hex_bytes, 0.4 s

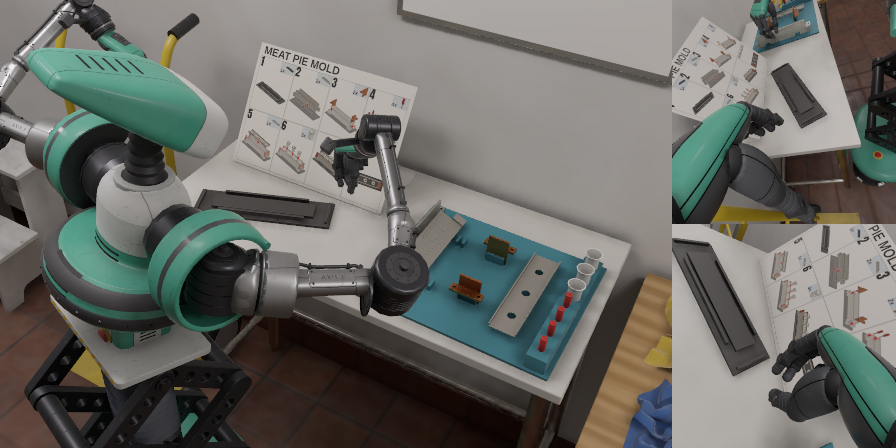R 41 974 1340, 1 100 -1, -41 1 91, 15, tips 15 32 124, 24 62 126, 6 62 125, -10 41 63, -22 40 58. L -457 876 1540, -5 97 -24, -98 0 21, 96, tips 15 12 123, 21 -106 124, 4 -106 125, -13 -107 122, -28 -104 102. Base. Camera 1105, 1 63 78, 100 -2 0

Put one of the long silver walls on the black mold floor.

53E44180E7DE80344AC9B8008008008008008008008008008007FF81F7FD7F180D800800800800800800000800800800800800800800800800800800800800800800800800800
